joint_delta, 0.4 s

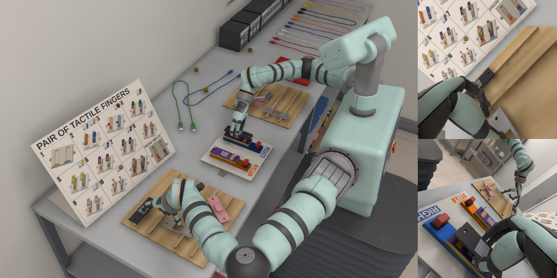R joints 63 49 -49 111 111 -78 -2, 435 -49 915, 0 4 -100, 0 100 4, 29, tips 13 19 104, 18 61 105, 4 61 105. L joints 25 88 -26 117 79 -64 61, 466 384 879, -8 0 -100, -100 1 8, 68, tips 12 11 103, 16 -25 75, 3 -114 98. Torso joints 215. Base. Camera 15 927 1847, 36 -64 -68, -87 -50 1

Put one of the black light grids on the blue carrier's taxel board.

R493497498497492504494485t501514497i499491498m500495498 L497503500504502500503498t500500500i500500497m500503502 B500500500
